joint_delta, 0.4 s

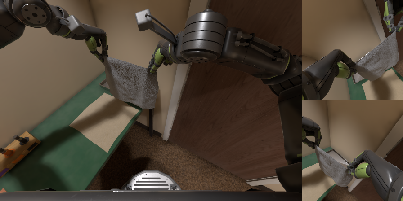R joints 88 30 -65 126 55 -95 100, 440 -5 288, 14 40 -90, 99 -10 11, 0, tips 14 38 126, 24 50 126, 7 50 126, -10 42 56, -22 42 51. L joints 102 56 -79 109 84 -68 25, 503 178 288, 9 -3 -100, -85 52 -9, 0, tips 14 -39 125, 24 -49 125, 6 -48 126, -10 -43 56, -22 -42 51. Torso joints 384. Base. Head 0 52. Camera 99 1 546, 61 0 -79, 0 -100 0

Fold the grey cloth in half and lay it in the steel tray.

R500500500499500500500500t502517494i498493497m499493496r499500500l500500500 L500501500500500501499500t502486495i498506498m499506496r500500500l500500500 B502500488 E499500
